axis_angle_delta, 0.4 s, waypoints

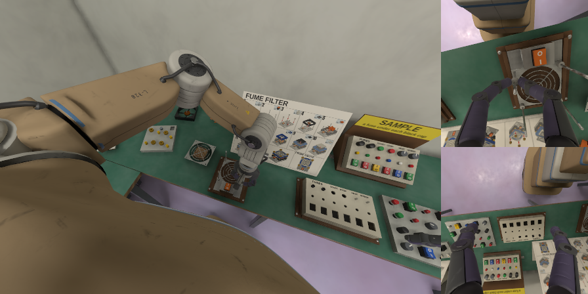R 271 -365 312, 0 0 -100, 0 100 0, 126, tips 0 -74 146, 0 74 147. L 323 61 68, -1 0 -100, 1 100 0, 9, tips 0 14 146, 0 -12 147. Base. Head 28 55. Camera 80 32 646, 50 27 -82, 47 -88 0

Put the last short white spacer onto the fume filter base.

right position: 0.0 0.0 0.0; index: 0.0 0.0 0.0
left position: 0.0 0.1 -3.8; rotation: -0.48 -0.88 -0.02 0.2; gripper: 1.5; thumb: 0.0 0.3 0.0; index: 0.0 -0.4 0.0
